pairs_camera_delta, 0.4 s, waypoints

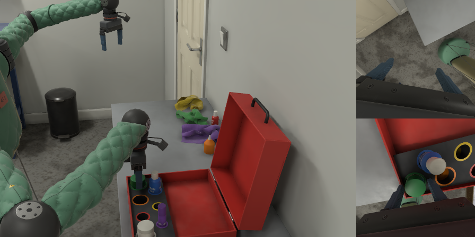R -132 200 1329, -1 89 45, 17 44 -88, 62. L -317 -355 1936, -1 90 44, -51 38 -78, 110. Base. Camera 831, 1 -90 -45

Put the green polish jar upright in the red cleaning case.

R: position x=+0 y=-13 z=-4 rotation rx=+0.0 ry=+0.3 rz=+0.2 grip=+1 | L: position x=+0 y=+0 z=+0 rotation rx=-0.3 ry=-0.5 rz=-0.4 | base forward=+0 left=+0 turn_left=+0.0
